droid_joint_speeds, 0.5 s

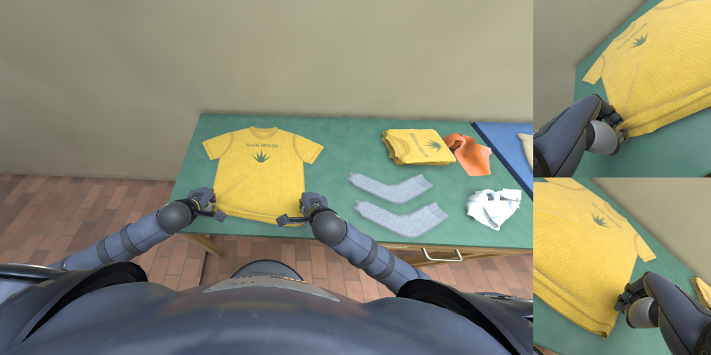R joints 3 33 -51 135 -10 -89 58, 351 -113 831, 3 0 -100, 100 -1 3, 0, tips 14 61 114, 21 49 120, 4 52 122, -12 63 122, -27 65 109. L joints -7 51 -36 136 3 -72 58, 357 212 816, 1 -1 -100, -100 1 -1, 0, tips 17 -48 120, 16 -62 125, 3 -57 124, -12 -54 122, -27 -56 109. Torso joints 722. Base. Head 3 58. Camera 119 3 1419, 53 3 -85, 5 -100 0

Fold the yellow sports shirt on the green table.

[-0.04, 0.00, -0.03, 0.03, -0.05, -0.02, 0.01, 0.63, -0.001, -0.013, -0.001, -0.002, 0.013, 0.000, 0.002, 0.017, 0.002, 0.000, 0.013, 0.000, -0.001, 0.013, 0.000, 0.00, 0.00, 0.00, 0.00, 0.00, 0.00, 0.00, 1.00, 0.000, 0.000, 0.000, 0.000, 0.000, 0.000, 0.000, 0.000, 0.000, 0.000, 0.000, 0.000, 0.000, 0.000, 0.000, 0.000, 0.000, 0.000, 0.000, 0.00, 0.00]
